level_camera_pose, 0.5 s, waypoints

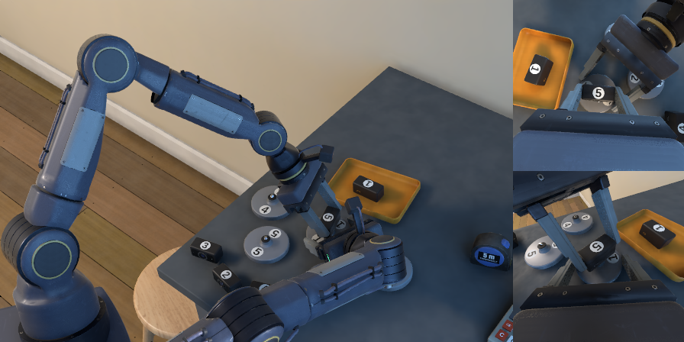R 10 1274 1095, -39 52 76, 89 0 46, 89. L 6 1239 1103, 46 87 -20, -40 0 -92, 59. Camera 2162, -8 70 71, 99 11 0
R502819524461552576589500546089 L502810526546587480460500408059

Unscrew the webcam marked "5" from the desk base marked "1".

R503818524462552576589500545073 L501810526546587519537501407047
